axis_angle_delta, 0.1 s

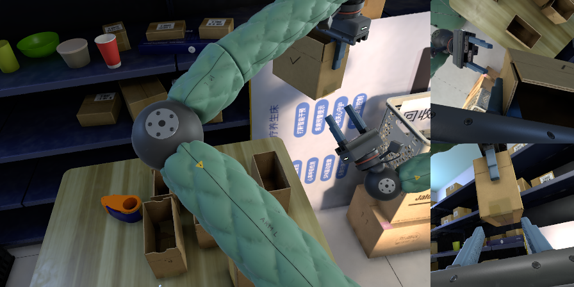R 700 304 444, 63 53 57, 64 -77 0, 62. L 738 336 576, 0 0 -100, 77 64 0, 2. Camera 25 492 979, 70 17 -69, 15 -99 -9

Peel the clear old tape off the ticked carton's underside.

right position: 0.6 0.6 0.6; rotation: -0.78 0.61 -0.08 0.1
left position: 0.0 0.0 0.0; rotation: 0.86 -0.49 -0.13 0.1; gripper: 0.0
